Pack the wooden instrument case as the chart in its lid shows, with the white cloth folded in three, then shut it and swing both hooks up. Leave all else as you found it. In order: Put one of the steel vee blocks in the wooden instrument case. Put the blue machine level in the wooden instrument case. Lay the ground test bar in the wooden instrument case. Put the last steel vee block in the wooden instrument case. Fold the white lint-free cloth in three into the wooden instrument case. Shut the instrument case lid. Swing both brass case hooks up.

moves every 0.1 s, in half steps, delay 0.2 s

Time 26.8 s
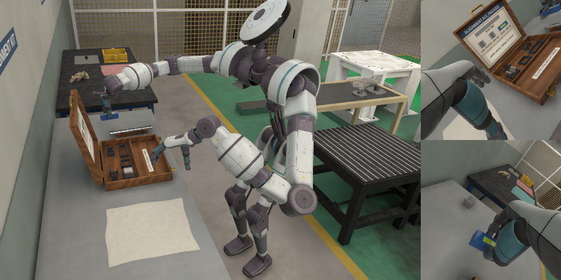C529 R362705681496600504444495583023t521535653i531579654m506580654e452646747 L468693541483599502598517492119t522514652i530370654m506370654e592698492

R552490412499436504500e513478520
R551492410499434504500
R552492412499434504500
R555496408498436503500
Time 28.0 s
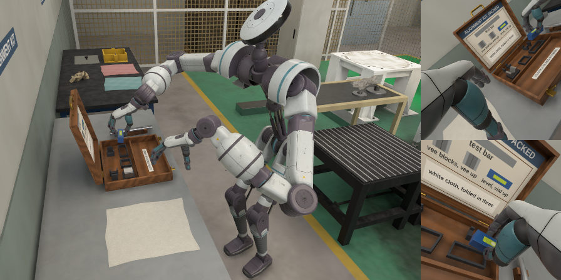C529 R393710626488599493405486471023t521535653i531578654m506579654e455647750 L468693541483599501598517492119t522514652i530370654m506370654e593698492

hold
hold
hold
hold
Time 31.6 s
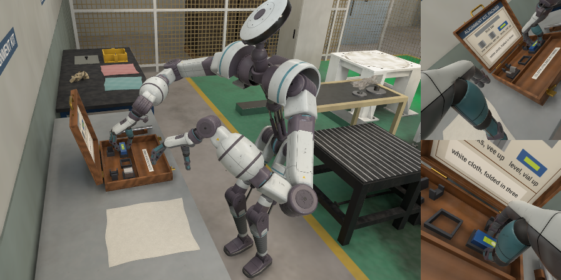C529 R394724623498600499405497468028t521533653i529582655m505582655e453655743 L468693541483599502598517492119t522514652i530370654m506370654e593698492

R499420512500514500500t500496500i500503500m500504500e494468505
R502410527500528500500t500493500i500508500m500508500e494466505
R501420551501544498500t501492500i500510500m500509500e499466512
R500442573501556498500
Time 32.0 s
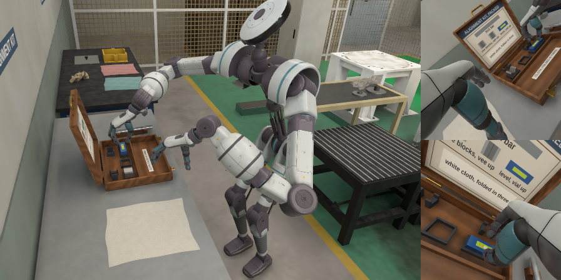C529 R394710625497600498403497477034t521530653i529584655m505586655e452650745 L468693541483599501598517492119t522514652i530370654m506370654e592698492

R497462586501562498500
R499480587502562497500i501501500
R500488586502562497500
R498494584504564498500
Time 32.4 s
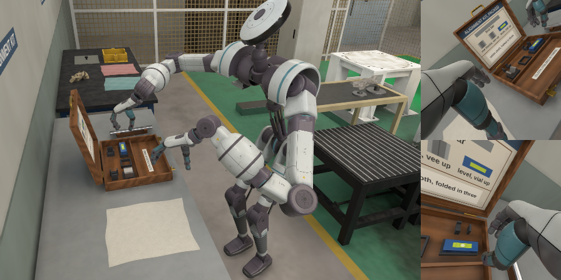C529 R394701641498600499402498518046t521524653i529591654m505591654e454644749 L468693541483598502598517492119t522514652i530370654m506370654e592698492

R497496586504564498500
R496498585504562498500
R496504588501562498500
R496514590501564498500
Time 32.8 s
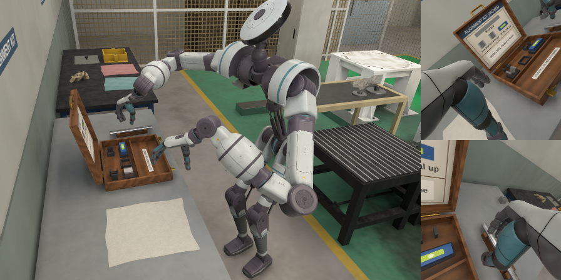C529 R394700661499600500422500563046t521524653i530591654m505591654e456641752 L468693541483598502598517492119t522514652i530370654m506370654e592698492

R496534588501562498500t500501500
R497556576502556497500e505502504
R496566548504538498500e500514497
R498562519503522500500
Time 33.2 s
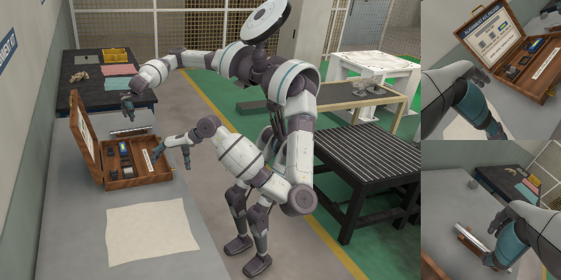C529 R393706676500600499450501587046t521525653i530591654m505591654e458639754 L468693541483598502598517492119t522514652i530370654m506370654e593698492

R500542503
hold
hold
hold
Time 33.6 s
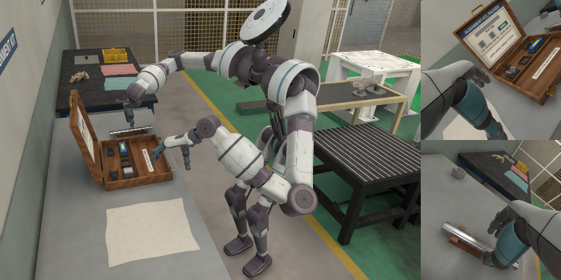C529 R393715678500600500459500591046t522525653i530591654m505591654e457642753 L468693541483599501598517492119t522514652i530370654m506370654e592698492

R494528501
R490554503500502500500
R490564503
R496552502
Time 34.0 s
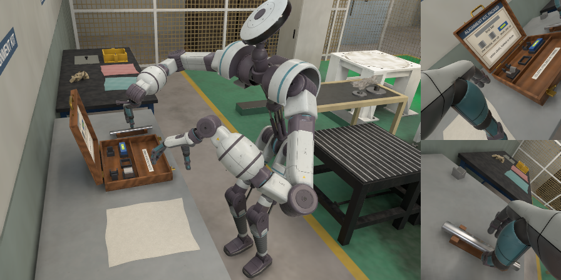C529 R392721679500600500460500591046t522525653i530591654m505591654e457645752 L468693541483599501598517492119t522514652i530370654m506370654e593698492

R500532500
hold
hold
hold
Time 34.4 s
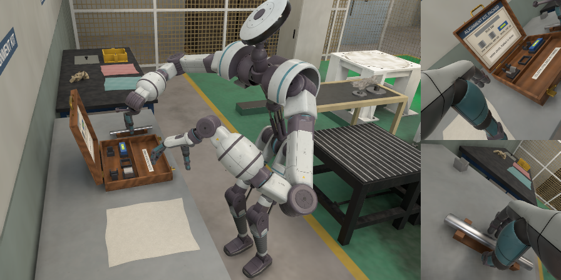C529 R392727679500600500460500591046t522525653i530591654m505591654e457648751 L468693541483599501598517492119t522514652i530370654m506370654e592698492

Ri500499500m500499500
Rt500504500i500496500m500495500
Rt500507500i500492500m500492500
Rt500510500i500490500m500490500
Rt500510500i500489500m500489500
